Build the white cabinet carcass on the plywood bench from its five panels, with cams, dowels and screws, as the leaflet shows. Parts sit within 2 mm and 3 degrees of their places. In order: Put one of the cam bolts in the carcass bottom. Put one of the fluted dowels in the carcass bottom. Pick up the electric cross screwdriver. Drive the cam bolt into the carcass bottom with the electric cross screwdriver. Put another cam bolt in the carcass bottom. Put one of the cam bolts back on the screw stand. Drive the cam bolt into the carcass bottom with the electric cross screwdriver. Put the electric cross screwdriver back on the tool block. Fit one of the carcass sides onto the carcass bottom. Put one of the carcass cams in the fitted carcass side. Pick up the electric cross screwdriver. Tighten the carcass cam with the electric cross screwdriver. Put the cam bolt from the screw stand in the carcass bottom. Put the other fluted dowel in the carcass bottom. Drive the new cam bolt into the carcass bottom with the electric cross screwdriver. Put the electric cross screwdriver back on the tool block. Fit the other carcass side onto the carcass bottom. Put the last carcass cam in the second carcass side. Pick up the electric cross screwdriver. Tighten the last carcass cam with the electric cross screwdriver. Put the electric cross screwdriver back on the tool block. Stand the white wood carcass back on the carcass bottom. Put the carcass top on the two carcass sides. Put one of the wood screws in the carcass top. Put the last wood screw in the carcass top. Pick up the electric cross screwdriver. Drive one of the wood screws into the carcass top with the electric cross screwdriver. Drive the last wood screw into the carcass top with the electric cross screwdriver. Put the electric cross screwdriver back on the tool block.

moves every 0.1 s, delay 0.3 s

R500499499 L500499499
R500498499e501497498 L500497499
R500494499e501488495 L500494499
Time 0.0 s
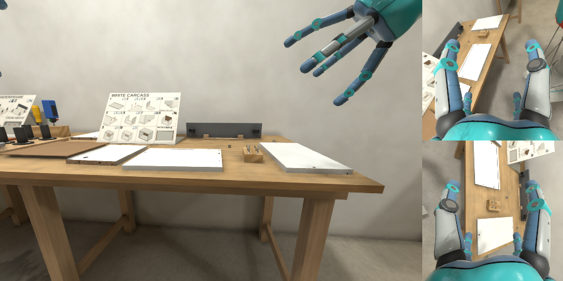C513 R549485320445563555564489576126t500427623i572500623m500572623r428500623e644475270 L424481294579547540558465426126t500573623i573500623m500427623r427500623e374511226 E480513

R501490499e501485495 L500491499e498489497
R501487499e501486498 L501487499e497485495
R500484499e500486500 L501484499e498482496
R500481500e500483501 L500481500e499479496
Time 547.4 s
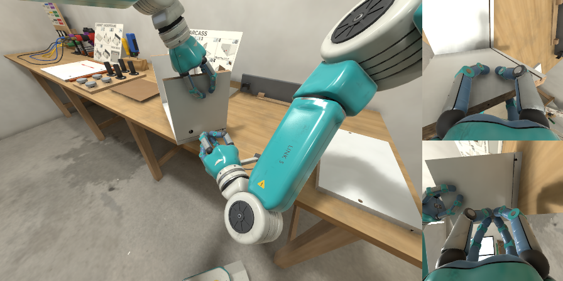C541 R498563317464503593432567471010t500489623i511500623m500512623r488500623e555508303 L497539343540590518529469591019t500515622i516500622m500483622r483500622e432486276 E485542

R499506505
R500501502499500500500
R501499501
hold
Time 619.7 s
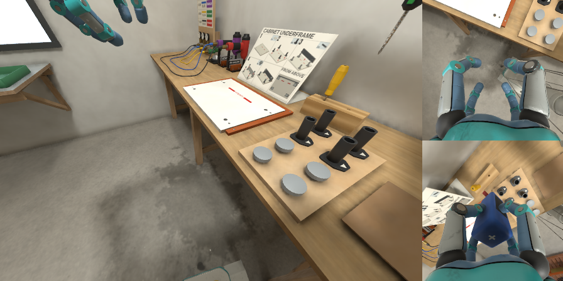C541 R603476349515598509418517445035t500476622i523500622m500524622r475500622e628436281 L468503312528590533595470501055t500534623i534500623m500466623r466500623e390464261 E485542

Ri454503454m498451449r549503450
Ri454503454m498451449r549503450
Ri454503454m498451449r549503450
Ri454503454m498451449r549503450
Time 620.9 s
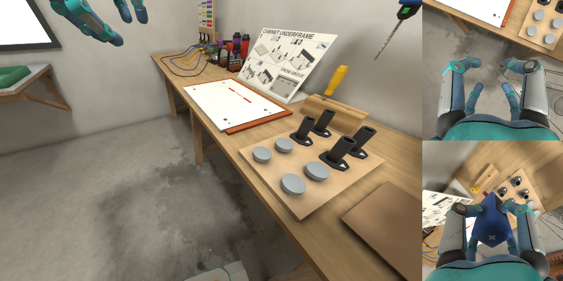C541 R606481351512599507418514445035t500476622i523500622m500524622r475500622e629438281 L468503313528590534595470501055t500534623i534500623m500466623r466500623e390464261 E485542

R526532513498500505500t499535473i454503454m498451449r549503450
R523533511498501504500t499535473i454503454m498451449r549503450
R518533508498500503500t499535473i454503454m498451449r549503450
R511528504499500502500t499535473i454503454m498451449r549503450
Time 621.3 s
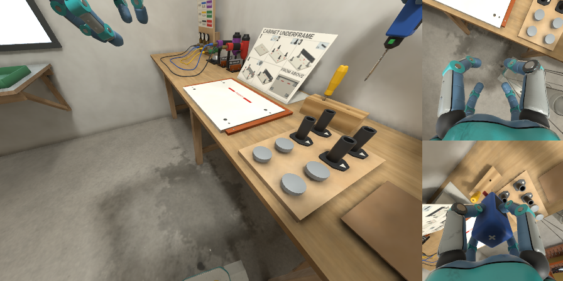C541 R617496357505600503417505445035t500476622i523500622m500524622r475500622e629443284 L468503313528590534595470501055t500534623i534500623m500466623r466500623e390464261 E485542

R505520501t499535473i454503454m498451449r549503450e498505505
R502510500t499535473i454503454m498451449r549503450
R500502499t499535473i454503454m498451449r549503450
Rt499535473i454503454m498451449r549503450
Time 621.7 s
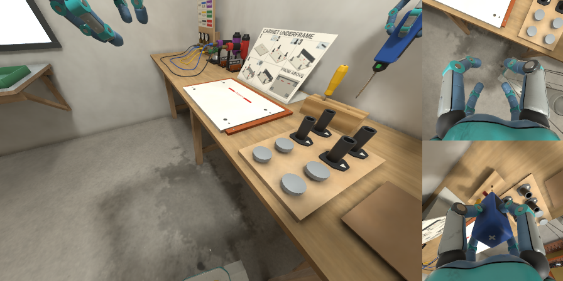C541 R623511361500600500416500445035t500476622i523500622m500524622r475500622e627449288 L468503313528590533595470501055t500534623i534500623m500466623r466500623e390464261 E485542

Rt499535473i454503454m498451449r549503450
Rt499535473i454503454m498451449r549503450
Rt499535473i454503454m498451449r549503450
Rt499535473i454503454m498451449r549503450
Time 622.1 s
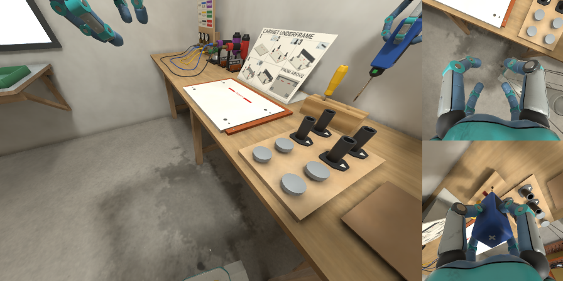C541 R623513361500600500416500445035t500476621i523500622m500524622r475500622e627449289 L468503313528590533595470501055t500534623i534500623m500466623r466500623e390464261 E485542

R500497499t499535473i454503454m498451449r549503450
Rt499535473i454503454m498451449r549503450
R499497499t499535473i454503454m498451449r549503450
Rt499535473i454503454m498451449r549503450
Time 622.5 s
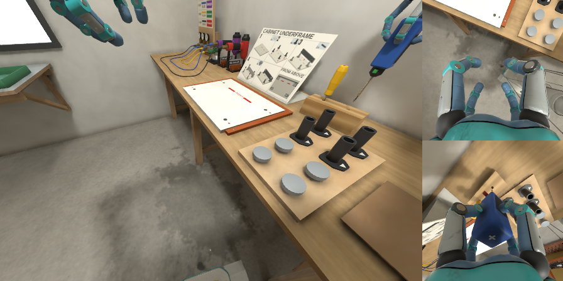C541 R623513361500600500416500445035t500476621i523500622m500524622r475500622e627449289 L468503313528590533595470501055t500534623i534500623m500466623r466500623e390464261 E485542

Rt499535473i454503454m498451449r549503450
Rt499535473i454503454m498451449r549503450
R500502499t499535473i454503454m498451449r549503450
R499506499499500499500t499535473i454503454m498451449r549503450
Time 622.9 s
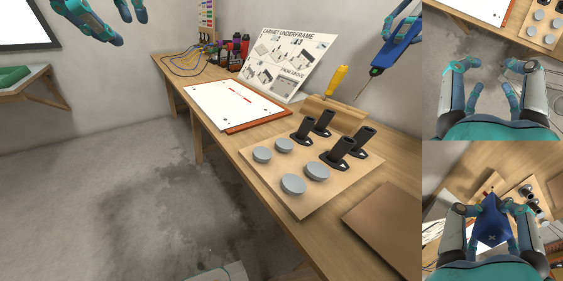C541 R623513361500600500416500445035t500476621i523500622m500524622r475500622e627449289 L468503313528590533595470501055t500534623i534500623m500466623r466500623e390464261 E485542

R499509499499501498500t499535473i454503454m498451449r549503450
R499510499500501498500t499535473i454503454m498451449r549503450
R500509499t499535473i454503454m498451449r549503450
R500507499t499535473i454503454m498451449r549503450
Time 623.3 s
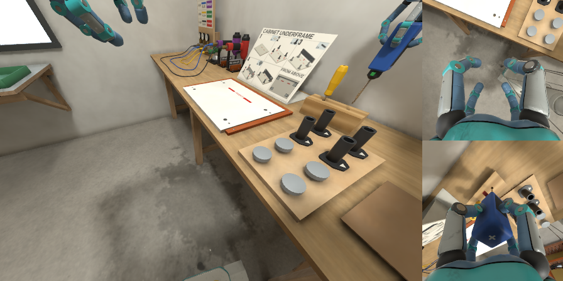C541 R623515361501600499416500445035t500476621i523500622m500524622r475500622e627450289 L468503313528590533595470501055t500534623i534500623m500466623r466500623e390464261 E485542

R500505499500500500500t499535473i454503454m498451449r549503450
R500504499t499535473i454503454m498451449r549503450
Rt499535473i454503454m498451449r549503450
Rt499535473i454503454m498451449r549503450
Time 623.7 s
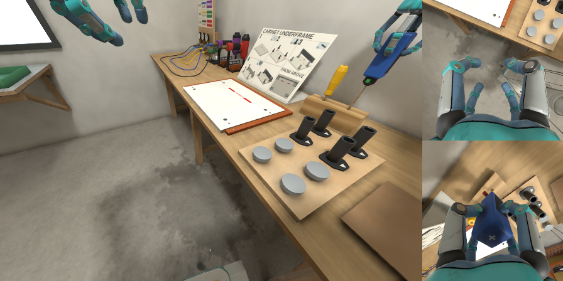C541 R623520361503600499416502446035t500476621i523500622m500524622r475500622e626452290 L468503313528590533595470501055t500534623i534500623m500466623r466500623e390464261 E485542

Rt499535473i454503454m498451449r549503450
Rt499535473i454503454m498451449r549503450
R500499499t499535473i454503454m498451449r549503450
R500505499t499535473i454503454m498451449r549503450
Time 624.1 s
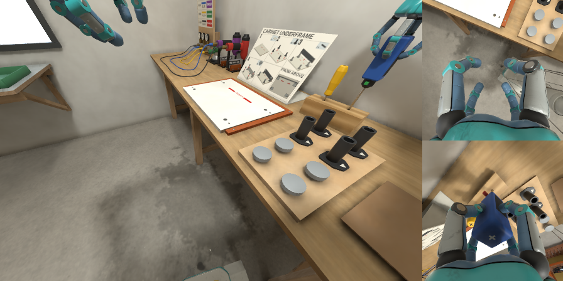C541 R623521361503600499416501446035t500476621i523500622m500524622r475500622e626453291 L468503313528590533595470501055t500534623i534500623m500466623r466500623e390464261 E485542

R500511499t499535473i454503454m498451449r549503450
R500518499i454503454m497451450r549503451
R501528498t499535474i454503455m497451451r549503452
R503534498t500537472i453500453m500452454r548500454
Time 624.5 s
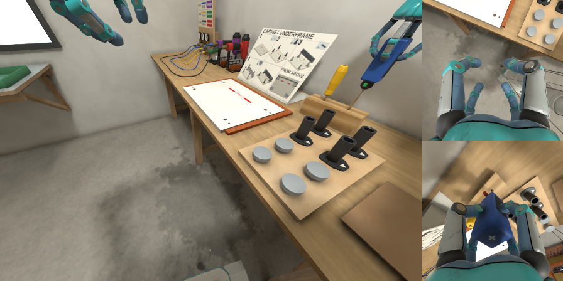C541 R623523361502600499416502446035t500476621i523500622m500524622r475500622e626453291 L468503313528590534595470501055t500534623i534500623m500466623r466500623e390464261 E485542

R503522501i453500452m500452453
R500507498
R500501497
hold
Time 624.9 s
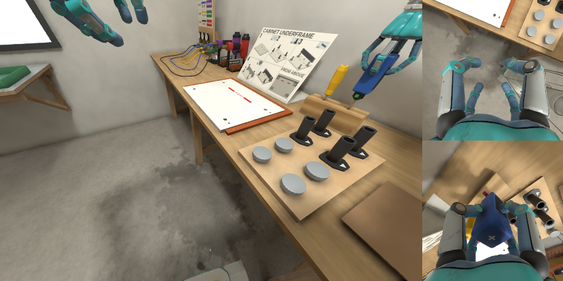C542 R623533361502600498416501446035t500476621i522500622m500524622r475500622e625457291 L468503313528590533595470501055t500534623i534500623m500466623r466500623e389464261 E485542

hold
R500498499
hold
Rt500530481i458500467m500458468r542500469
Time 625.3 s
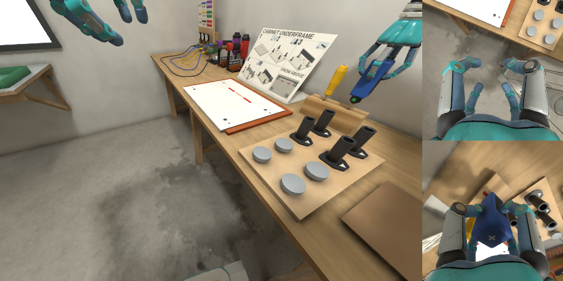C541 R623535361502600499416501446035t500476621i522500622m500524622r475500622e626458292 L468503313528590533595470501055t500534623i534500623m500466623r466500623e389464261 E485542

R501498499t500511495i482500492m500482493r518500493
Rt500499500i500500501m500500501r500500501
Rt500498500i501500500m500501500r499500500
Rt500497500i502500500m500502500r498500500
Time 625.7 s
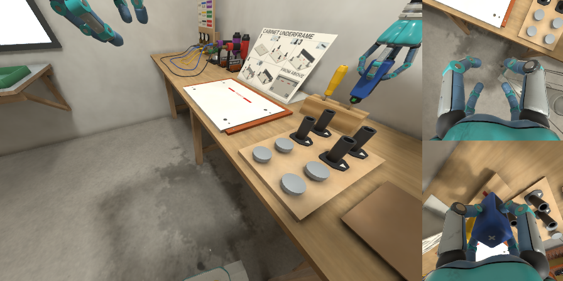C541 R623535361502600499416501446035t500476621i523500622m500524622r474500622e626459293 L468503313528590533595470501055t500534623i534500623m500466623r466500623e390464261 E485542

Rt500497500i503500499m500503499r497500499
Rt500486501i516500500m500514500r488500500
Ri516500500m500515500r487500500
Rm500512500
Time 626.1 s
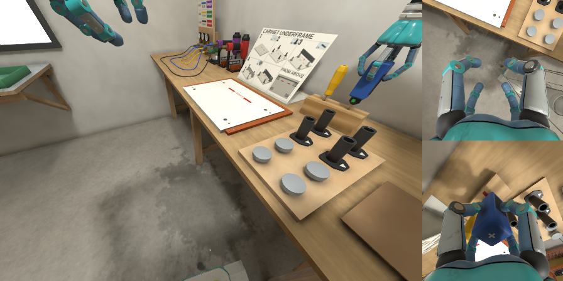C541 R623535361502600499416501446042t500472622i526500623m500527623r471500623e626459293 L468503313528590533595470501055t500534623i534500623m500466623r466500623e390464261 E485542

Ri506500500r495500500
Rm500502500
hold
hold
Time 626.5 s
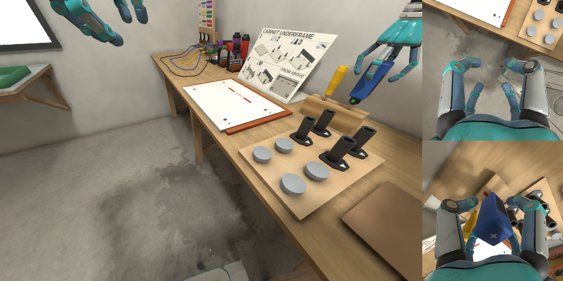C541 R623535361503600499416502446068t500459623i540500623m500540623r460500623e626458293 L468503313528590534595470501055t500534623i534500623m500466623r466500623e390464261 E485542

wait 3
R500499499
hold
hold
R500491499t500504500i496500500m500496500r504500500
R500482499i495500500m500495500r505500500
R500469499t500505500i495500500e501485496
R499461499t500504500i495500500m500495500r505500500
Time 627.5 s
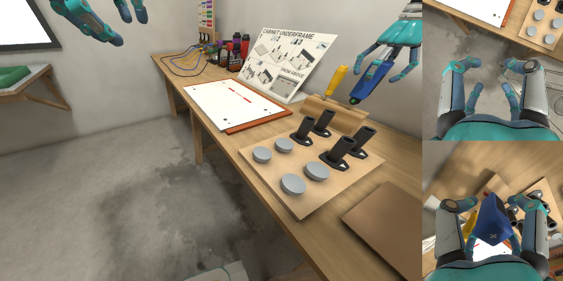C541 R623535361503600499416501446069t500459623i541500623m500541623r459500623e626459293 L468503313528590534595470501055t500534623i534500623m500466623r466500623e390464261 E485542

R497458498500500499500t500504500i495500500m500495500r505500500
R493461494501500498500t500504500i495500500m500495500r505500500
R480469488503500496500t500504500i492500499m500493499r507500499
R468479481504500493500t500516495i476500491m500477492r523500492
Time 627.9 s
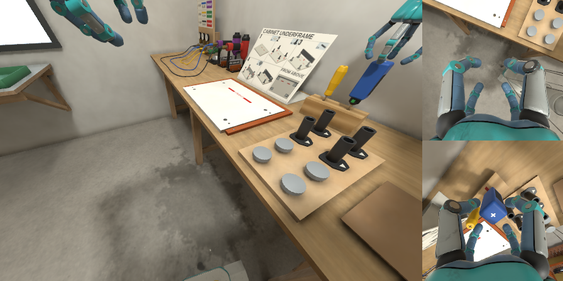C541 R623521361503600499416502446058t500464623i536500623m500536623r464500623e626453291 L468503313528590534595470501055t500534623i534500623m500466623r466500623e390464261 E485542

R459486476505500490500t500504500i493500499m500494499r506500499
R454489474506500489500t500497502i506500502m500505502r495500502
R453491473506500489500t500492503i513500504e496488499
R452491473506500489500m500508502
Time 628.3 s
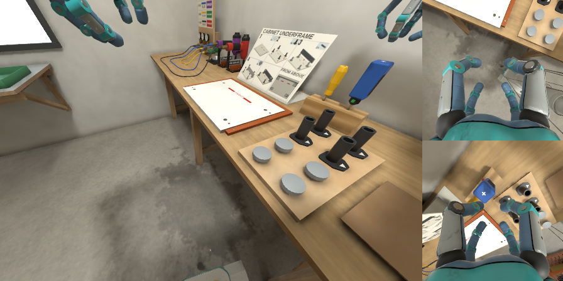C541 R613510355512599504417512446034t500475621i521500620m500522620r478500620e629447285 L468503313528590533595470501055t500534623i534500623m500466623r466500623e390464261 E485542

R452491473506500489500
R456492474505500490500
R466494479504500492500
R477496486503501495500
